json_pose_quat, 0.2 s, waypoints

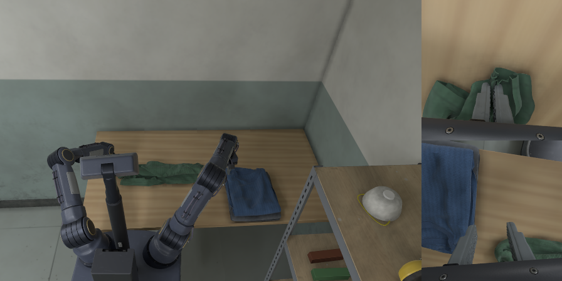R 413 -434 263, 0 0 -100, -29 96 0, 40. L 596 142 17, 7 -19 -98, 95 31 1, 4. Base. Camera -730 -224 1603, 71 -8 -70, -3 -100 8
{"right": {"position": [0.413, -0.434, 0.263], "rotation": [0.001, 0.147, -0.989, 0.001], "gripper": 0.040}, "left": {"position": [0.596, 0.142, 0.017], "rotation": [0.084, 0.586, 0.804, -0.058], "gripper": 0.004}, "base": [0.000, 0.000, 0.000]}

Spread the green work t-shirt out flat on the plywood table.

{"right": {"position": [0.413, -0.434, 0.262]}, "left": {"position": [0.594, 0.144, 0.024], "rotation": [0.083, 0.586, 0.804, -0.060], "gripper": 0.000}}
